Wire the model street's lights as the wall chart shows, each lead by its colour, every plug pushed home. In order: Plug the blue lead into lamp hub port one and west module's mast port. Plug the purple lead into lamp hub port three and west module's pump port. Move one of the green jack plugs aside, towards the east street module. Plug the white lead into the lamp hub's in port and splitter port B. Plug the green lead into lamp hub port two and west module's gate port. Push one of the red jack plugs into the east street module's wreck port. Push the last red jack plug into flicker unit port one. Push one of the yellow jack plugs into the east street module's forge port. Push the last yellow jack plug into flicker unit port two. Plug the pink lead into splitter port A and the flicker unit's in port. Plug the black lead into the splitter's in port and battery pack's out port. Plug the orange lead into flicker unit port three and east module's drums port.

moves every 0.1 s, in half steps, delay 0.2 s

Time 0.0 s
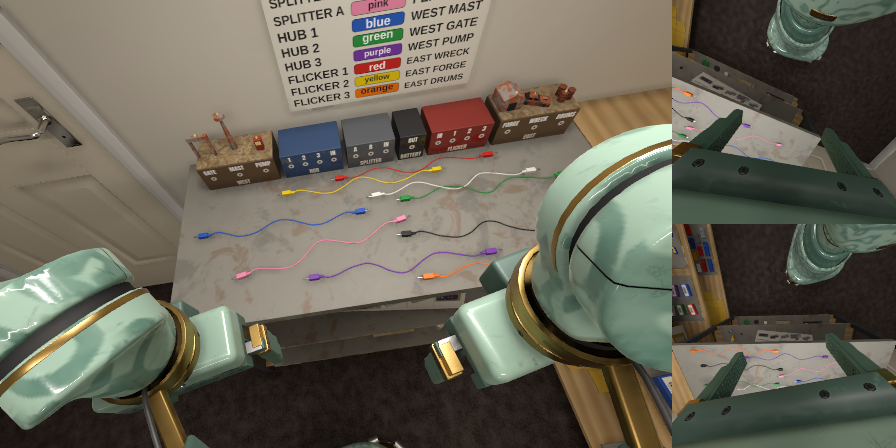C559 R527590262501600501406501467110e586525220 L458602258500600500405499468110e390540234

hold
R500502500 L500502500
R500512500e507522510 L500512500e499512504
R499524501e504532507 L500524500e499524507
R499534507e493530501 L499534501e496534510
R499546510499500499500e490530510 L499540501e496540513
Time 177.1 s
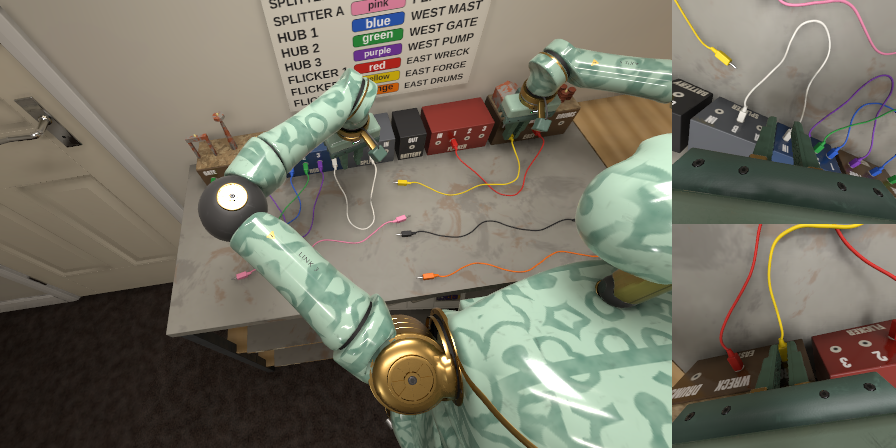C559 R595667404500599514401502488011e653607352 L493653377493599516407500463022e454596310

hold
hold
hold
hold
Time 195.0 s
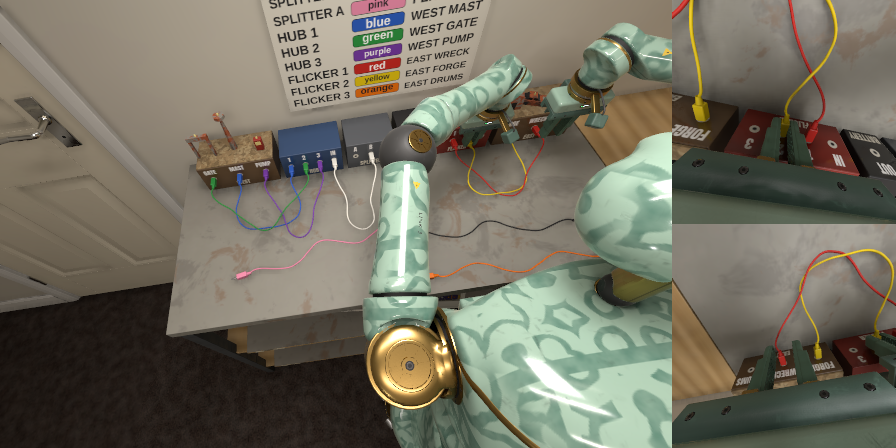C559 R610655392500599514401501488024e670600342 L569667400497598520401499487011e518607340

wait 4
L500496497500500500514
L500496497500500500512
hold
hold
hold
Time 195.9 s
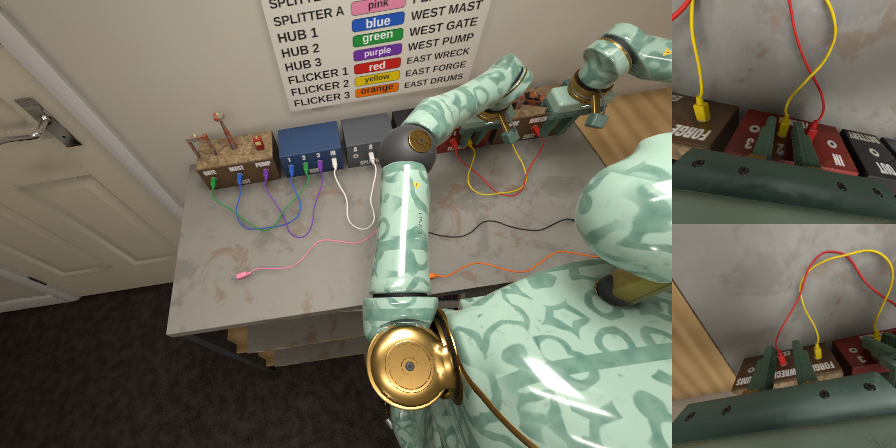C559 R610655392500599514401501488024e670600342 L569667400497598521401499488023e518607340

L500490497
L500482494
L502472487
L502466479
L503464472
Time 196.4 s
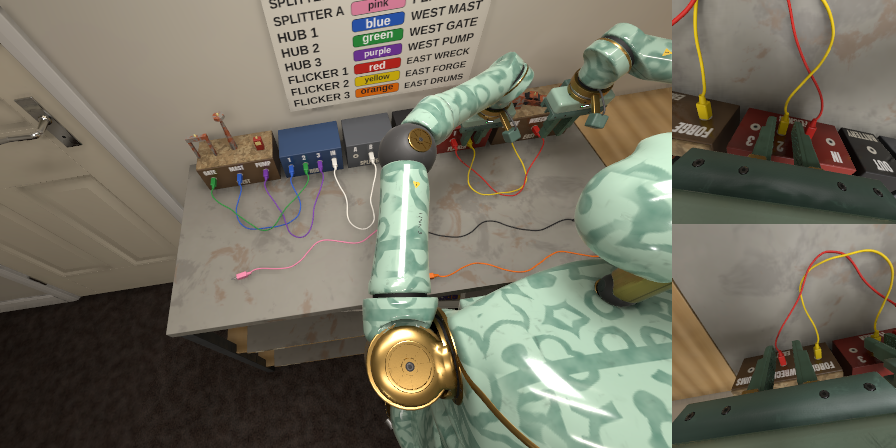C559 R610655392500599514401501488024e670600342 L569664399497598521401499487023e517604339

L503464466
L503470463
L505478465
L503486472
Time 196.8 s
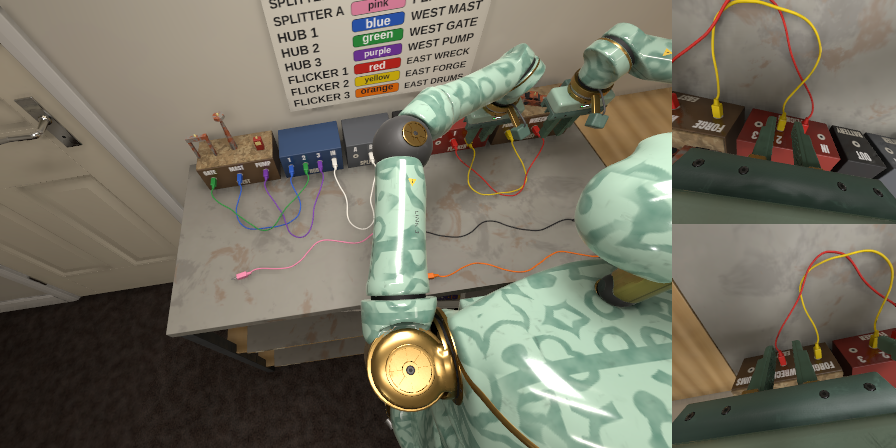C559 R610655392500599514401501488024e670600342 L570657393497598521401499487023e513598338

L502490482
L500494489
hold
hold
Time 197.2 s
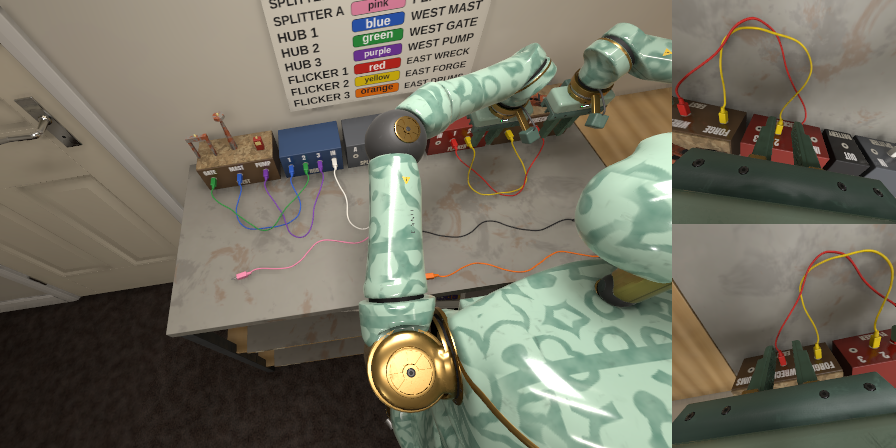C559 R610655392500599514401501488024e670600342 L571654388497598521401499487023e512596337

hold
B500502500
B499512500
B498526500
B497539500
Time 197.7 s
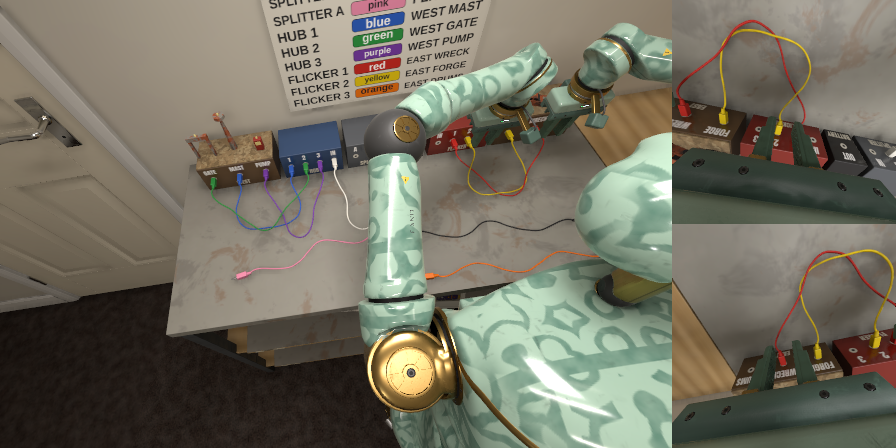C559 R610655392499599514401501488024e668600341 L570654388497598521401499487023e510596336

B496549500
L499498499 B496555500
B496556500
B496551500
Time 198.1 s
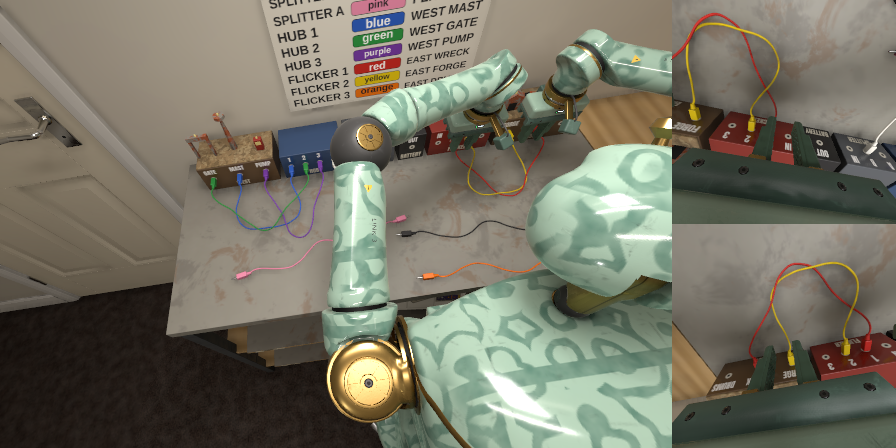C559 R595655389499599514401501488024e654600338 L555654385497598520401499487023e496596333

B496543500
B497532500
B499516501
hold
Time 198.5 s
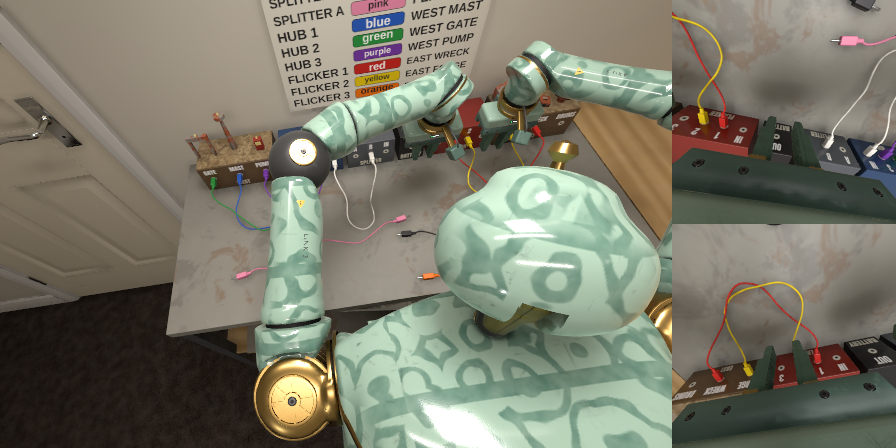C559 R573655384500599514401502488024e633600334 L533654380497598521401500487023e474596329

hold
hold
hold
hold
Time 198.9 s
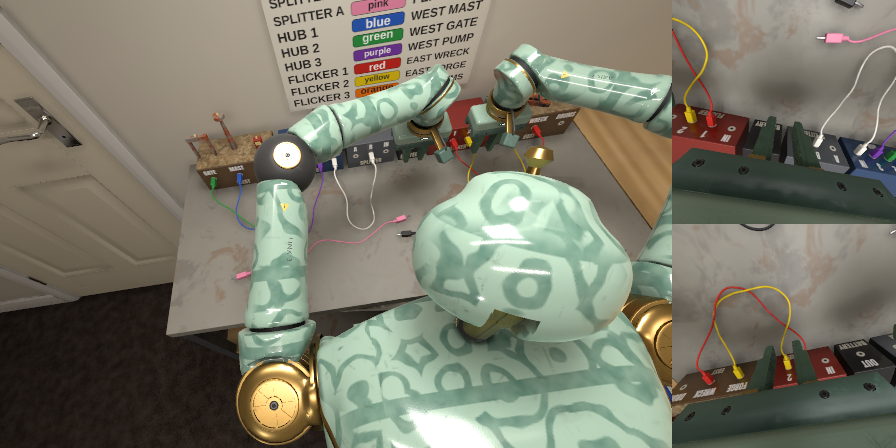C559 R569655384499599514401501488024e629600333 L530654379497598520401499487023e470596328

hold
R494498489 L489498486500500500504
R487496479 L475496472
R479494470 L458496460500500500497
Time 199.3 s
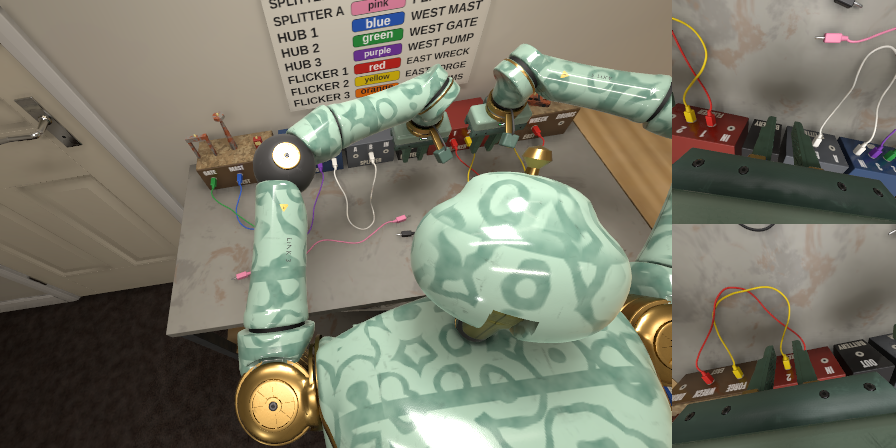C559 R569655383500599514401501488024e629600333 L529654379497598521401499487023e470596328

R473494464 L445496453
R469496463 L438496449
R466498463 L431498444500498500500
R464498466500506500500 L428498444500492500500
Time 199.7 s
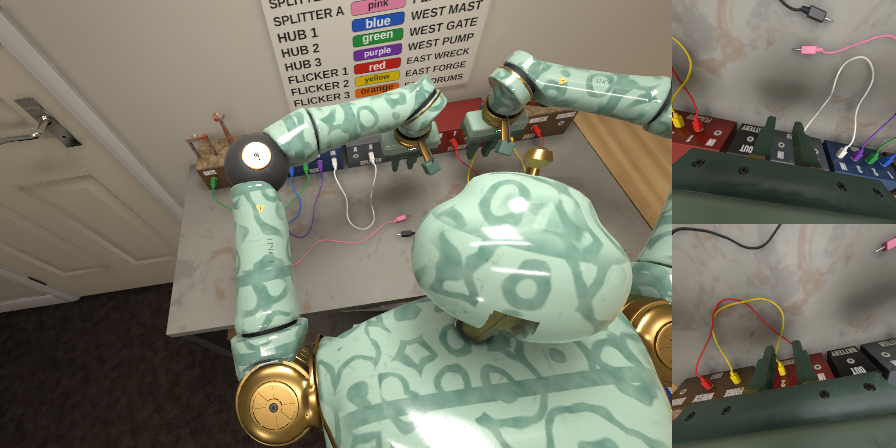C559 R565654378500599514401501488024e628599333 L521654372497598521401499488024e459593326

R462498467500510500500 L425498447497486500500
R462498470500514500500 L421500448497480500500
R461500471500518500500 L420502450497476500500
R462502473500522500500 L421502451497472500500
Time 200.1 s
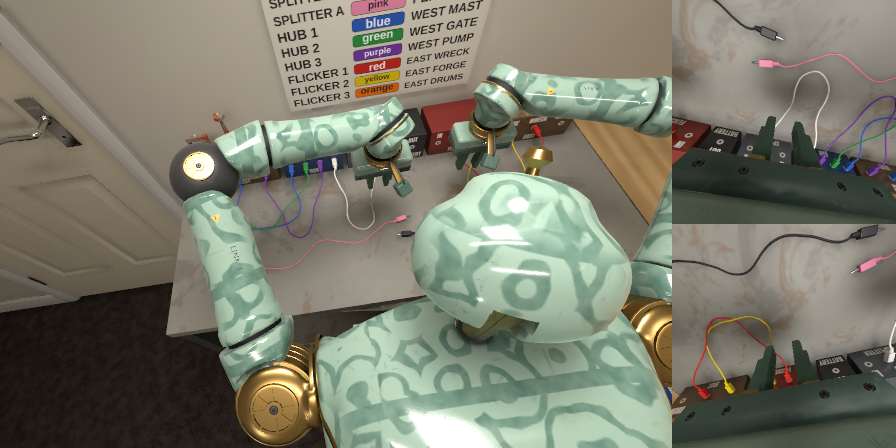C559 R556654369501599515400502493024e623597335 L504654359496598521402500480024e437590318

R462504476500524500500 L421502454499468501500
R462504476500524500500 L423502456499466501500
R463502477500526500500 L425504458499466499500
R466504480501526501500 L428504461499464499500
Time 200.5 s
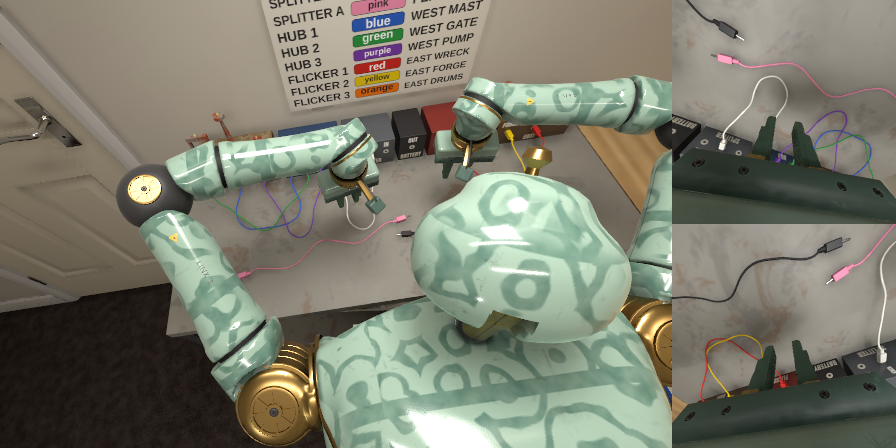C559 R549655365503599515400502508024e618597338 L489654350493598519407500463024e426590311

R466504483501526501500 L432504463499466501500
R469504483500526500500 L437504464499466501500
R470504484500524500500 L438504468499464501500
R472504486500524500500 L442504470497464500500
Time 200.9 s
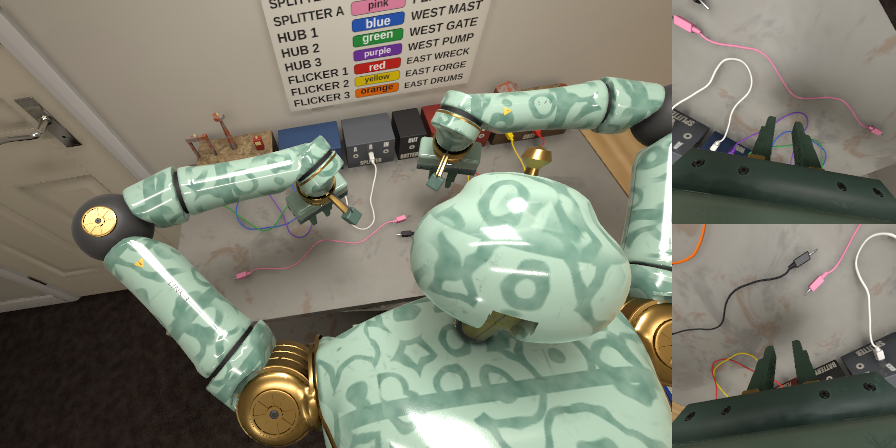C559 R540656360506599514405502530024e608597341 L472655340488598516421501438024e412593299

R472506486500526500500 L446504471500466500500
R473506487501526499500 L448506473500466500500
R476504487503526500500 L451506473497466500500
R477504488501526501500 L452506474499466501500
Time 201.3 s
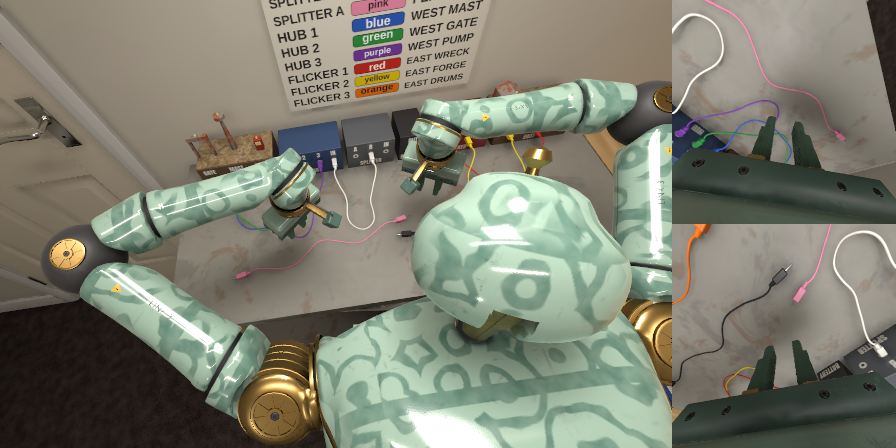C559 R534657357509599513412502547024e601597343 L459657334485598513440501420024e404597289

R477506488500524500500 L455506477500466500500
R480508489500524500500 L459506478500468500500
R480508489500526500500 L459508478499466501500
R482508490501526501500 L463508480499466501500
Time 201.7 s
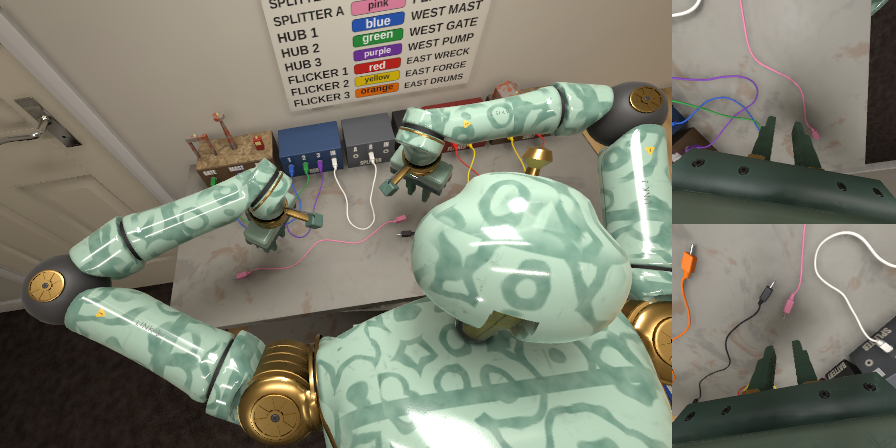C559 R530658355512599512421502562024e596598344 L450658329483598508460501408024e400600283

R482508490503526500500 L465510481500466500500
R483510491501526499500 L466510483500466500500e483530474
R483512491500526500500 L468510481499466499500
R486512491500526500500 L470510484500466500500
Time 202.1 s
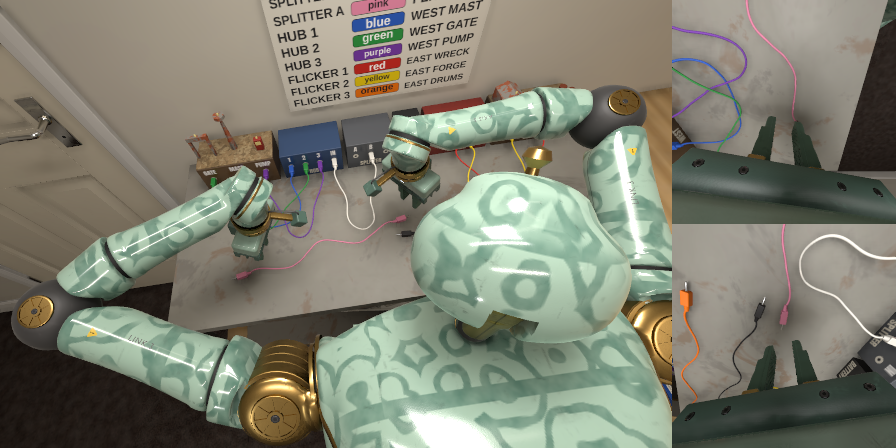C559 R525661353514599510437501578024e589600345 L441660325482598503488500401024e395606275

R487512493500526500500 L473512484500466500500
R487514493500524500500 L476514484500468500500
R490518493503524500500 L476518487500468500500
R493520493503522500500 L479520487499472501500
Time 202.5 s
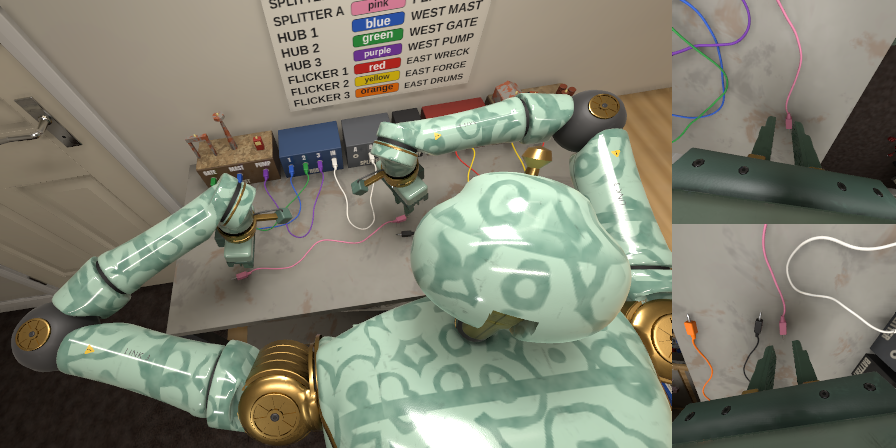C559 R522664351516598507454502589024e585603346 L434663321483599498514500401024e393611270

R494520494500516500500 L483522489499478501500
R497522497500508500500 L489522491500488500500
R501524499 L493522496
L497514497
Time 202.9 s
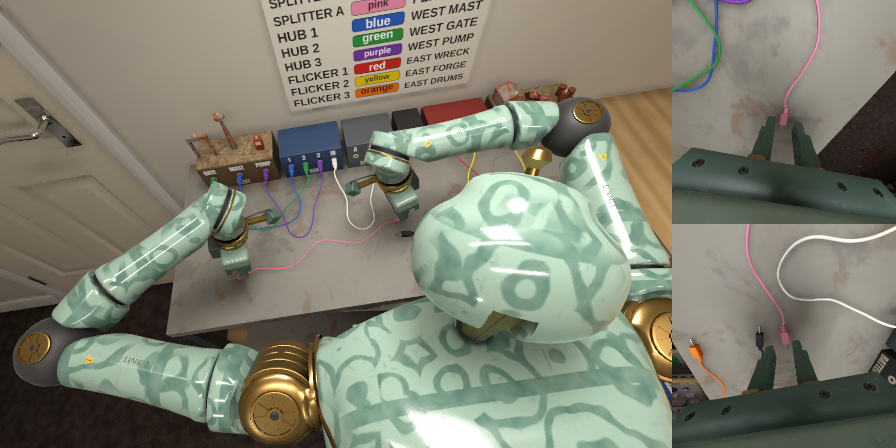C559 R520668350517598505467501594024e583606347 L430668319484598494532500405024e392615266

hold
R500498500
hold
hold
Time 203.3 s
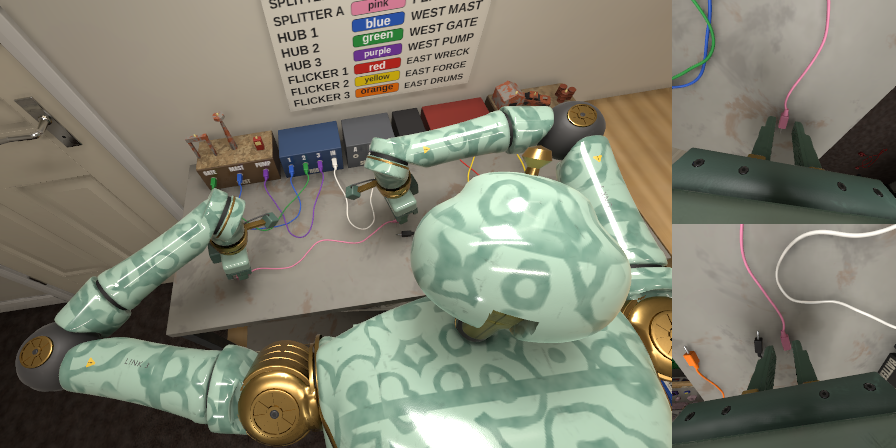C559 R521671350517598505467501594024e583607347 L429671318484599494533500406024e392616266

hold
R500502500 L499502499
R500506500 L497504500
R501510501 L496508499
R503514500 L497512497
R503516500 L497516497
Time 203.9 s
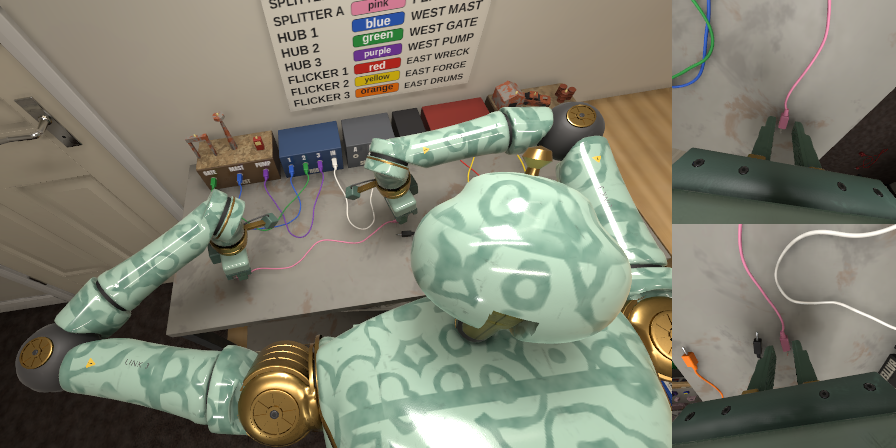C559 R521672350517598505467501594024e583608347 L429671319484599494533500405024e392616266

R501516501499500501500 L497516497500502500500
R501514501 L497514497
R503512500 L499510499
R501508499 L499508499
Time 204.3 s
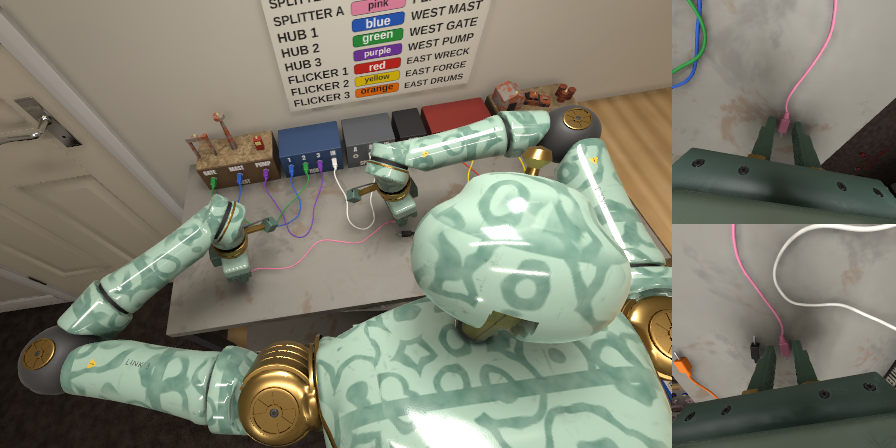C559 R521675351517598505467501594024e584610348 L428675318484598494532500405024e391617265

R501506499 L499506499
hold
hold
R500498500
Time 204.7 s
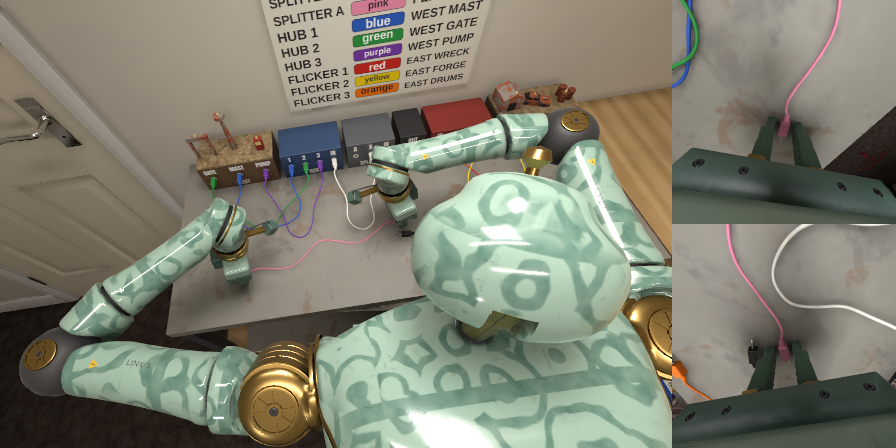C559 R521677351517599505467501594024e584612348 L428677318484598494532500405024e391618265

hold
hold
hold
R501498499500500500476 L500498500500500500476
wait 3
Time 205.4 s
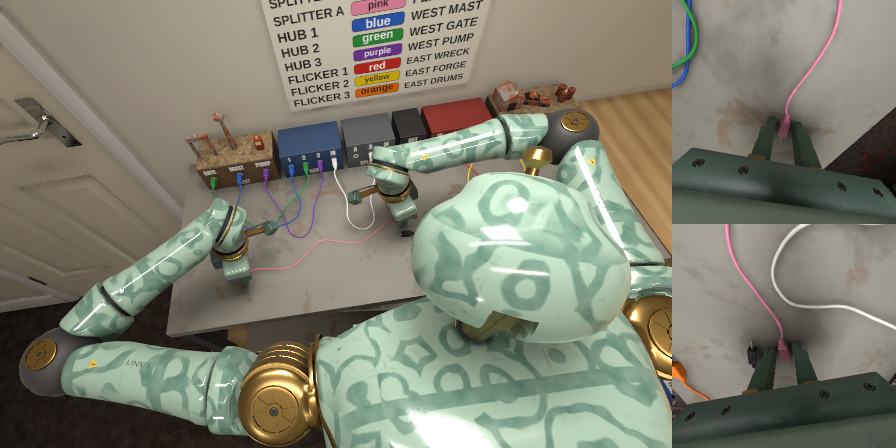C559 R521677351517599505467501594016e584612348 L428677318484599494532500405024e391618265

hold
hold
R500484500 L503484500
R503466503 L506466503
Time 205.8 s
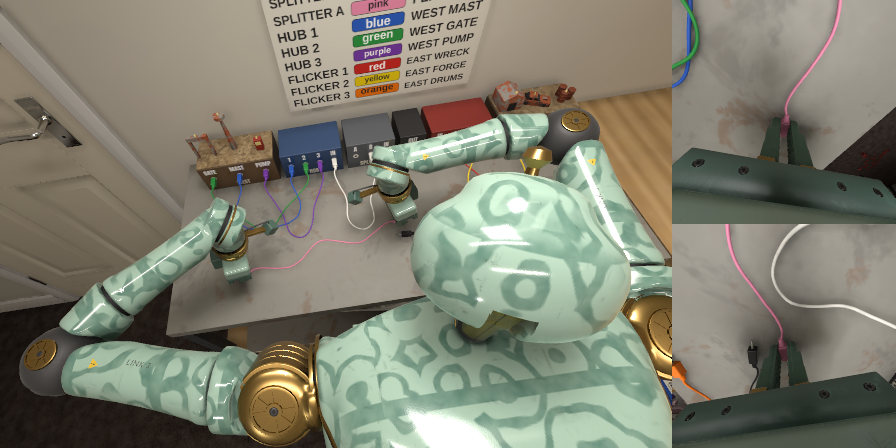C559 R521677351517599505467501594011e584612348 L428677318484599494532500405011e391618265

R508450506500496500500 L514450511500506500500
R513442513500490500500 L524444521499514499500
R515446519499482499500 L534446531500524500500
R517454520499476499500e518474493 L539454537500530500500e518454547
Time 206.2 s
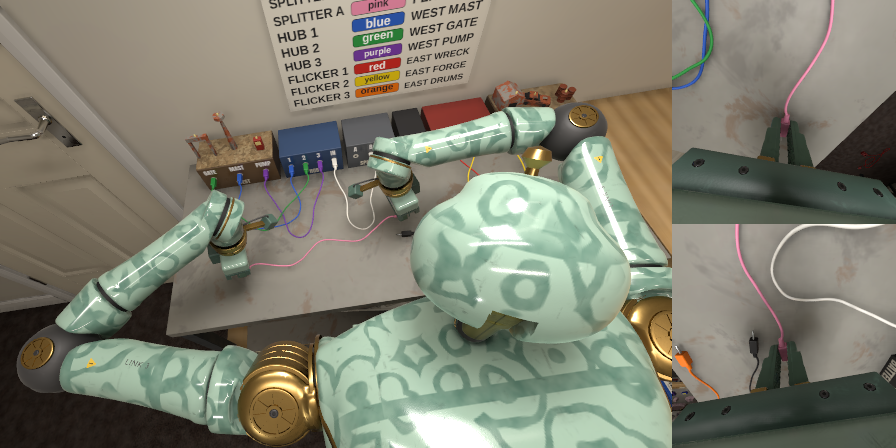C559 R522669352516599505465501594011e586605347 L430669320484599495529500404011e392614269

R520464523501474499500 L542464537500534500500
R521470524501474499500 L544470539500536500500
R520476523500474500500 L544476539501534499500
R518480521500474500500 L542480537501534499500
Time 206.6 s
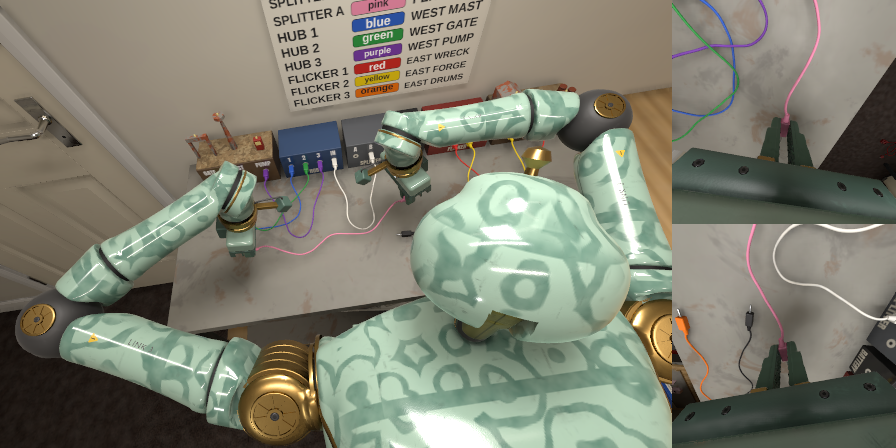C559 R526660357516598508449501586011e590599345 L438660328483598498506499400011e397605279

R520482523500474500500 L545482537501534499500
R520486523500474500500 L545484537500534500500
R520490523500474500500 L545488537500534500500
R521490521500474500500 L544492539501534499500
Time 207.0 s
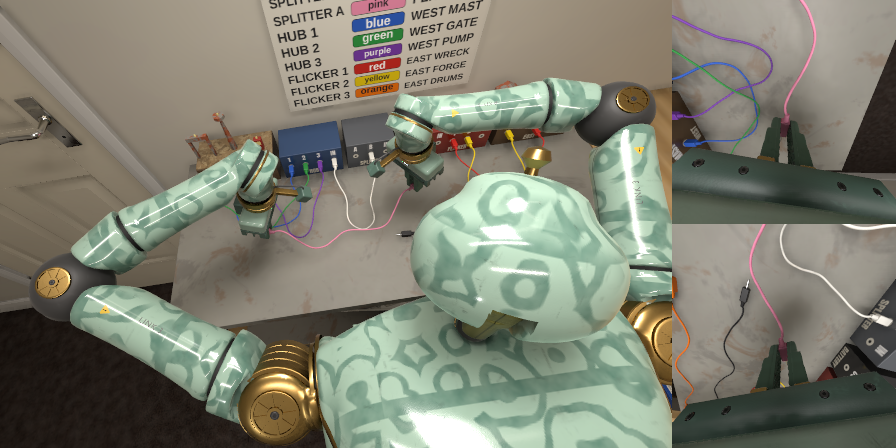C559 R530656362514598510433502574011e595597344 L448655337483599503480499402011e403599289

R520490520500474500500 L544492539501534499500
R518492519500474500500 L545492537501534499500
R520496520500474500500 L545496537501536499500
R520498520501474501500 L545498537501534499500
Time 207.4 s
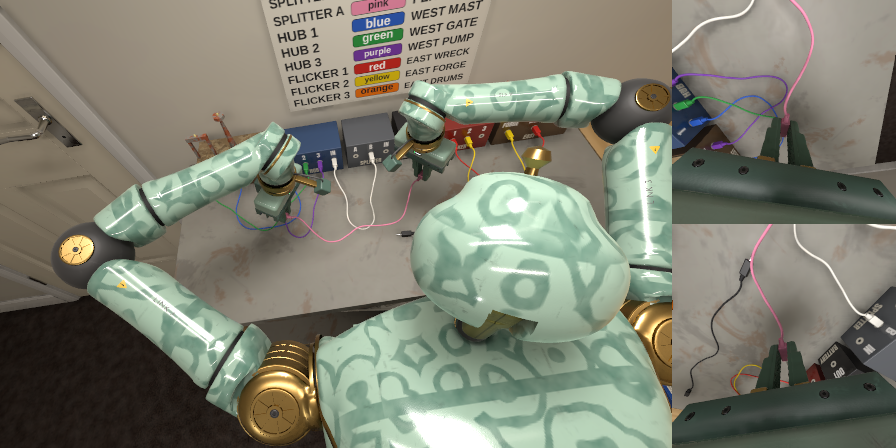C559 R534654367512599513421502561011e598596343 L456654344484599506458499409011e408597296

R520498523501474501500 L545498537500534500500
R518498521501474499500 L545498537500534500500
R518500521501474499500 L545500537501534499500
R520502520500474500500 L544502536501534499500
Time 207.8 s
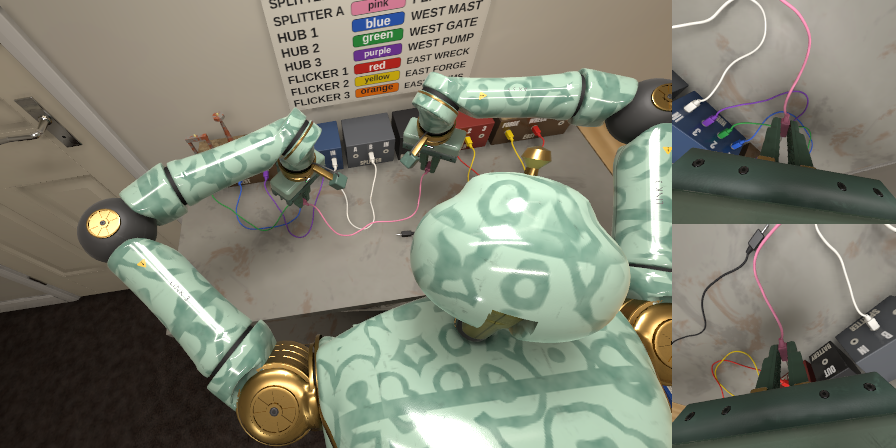C559 R538654372508599515409501541011e604596342 L467653354487599510433499425011e417595306

R520502520500472500500 L544504536503534500500
R520504520500474500500 L544506536503534500500
R518506521500474500500 L544506536500534500500
R518508521500474500500 L545508537500534500500
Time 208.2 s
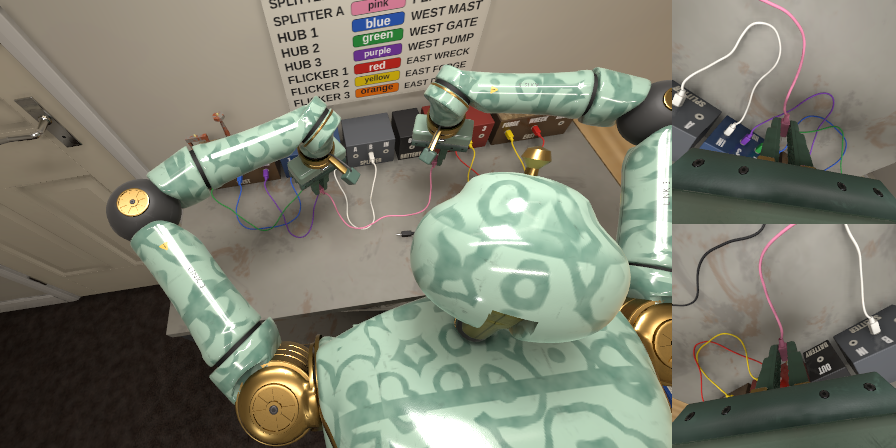C559 R542655376506598516403502524011e607596341 L476654361490599513418499443011e423595311

R518512521500474500500 L545512537501534499500
R518516521500474500500 L544514539501536499500
R518520524500474500500 L544520541501536499500
R520524526500476500500 L544526541501532499500
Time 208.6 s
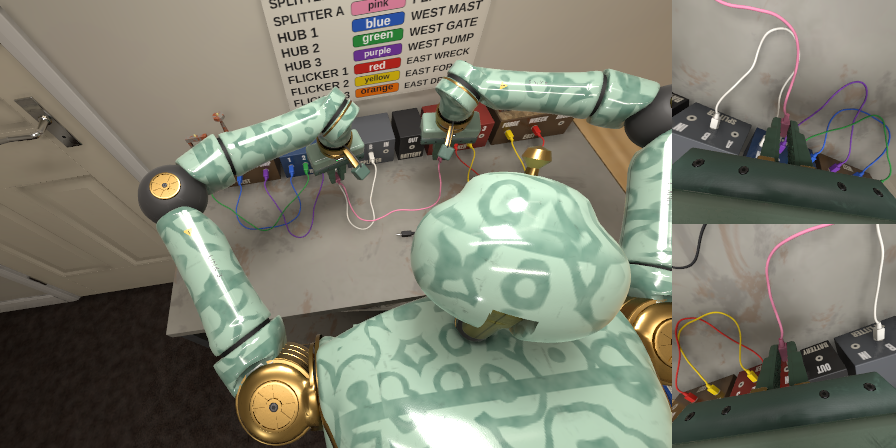C559 R546657382502599517400501502011e612599341 L487657371494599515405500469011e433597319

R517530526501484501500 L538530538503518500500
R513534524 L529532536503506500500
R507530518 L517530526
R503524511 L506522514
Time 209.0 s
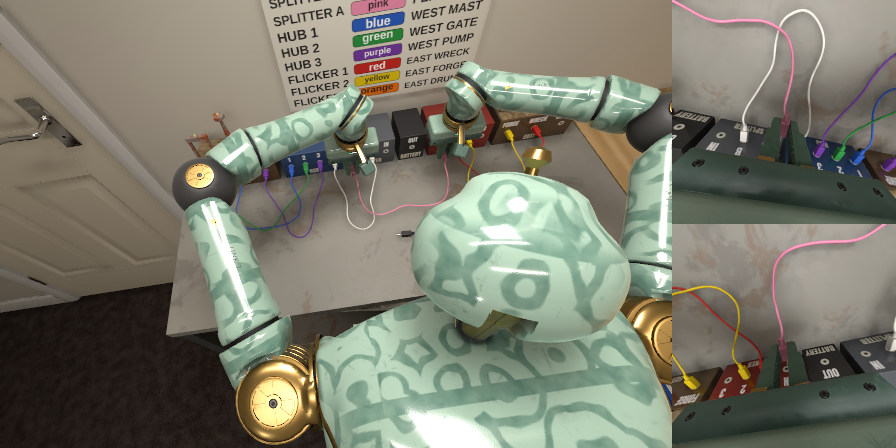C559 R550663388499599517401501487011e614604342 L496663380498599517401500487011e442602325

L500510506
R500502500
hold
hold
